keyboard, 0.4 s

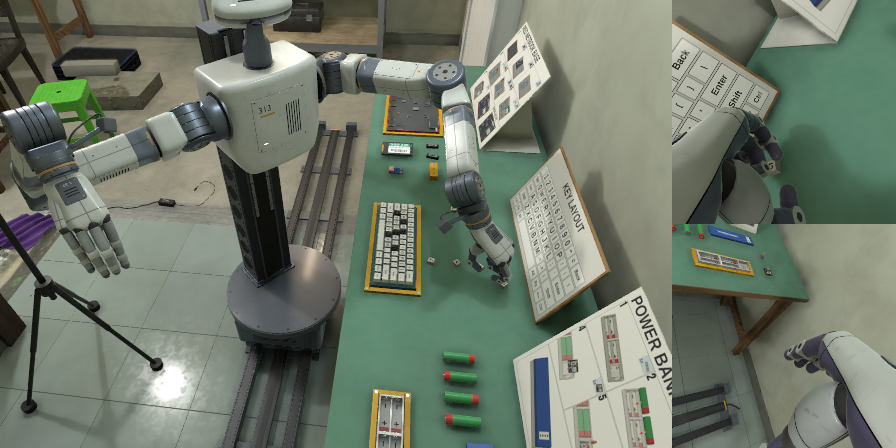R -413 586 580, 0 100 0, 62 0 -78, 96, tips 15 -12 123, 21 106 124, 4 106 125, -13 107 122, -28 104 102. L 334 861 731, 0 100 1, -72 0 69, 14, tips 17 -26 106, 17 -68 108, 6 -43 74, -10 -40 66, -22 -39 59. Camera 896, -2 68 73, 100 2 0

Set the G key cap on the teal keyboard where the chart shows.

L> d39 f23 s1 e8 x1
